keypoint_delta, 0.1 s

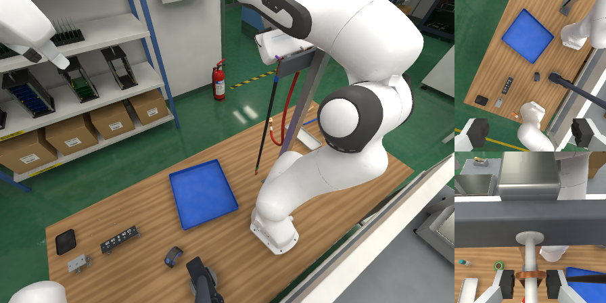R 209 295 540, 43 58 -69, -85 0 -53, 30. L -303 161 320, 26 95 16, 86 -15 -49, 80. Camera 1666, 0 79 61, 100 0 0

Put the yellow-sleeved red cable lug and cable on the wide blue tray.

R500500500474500484525500516
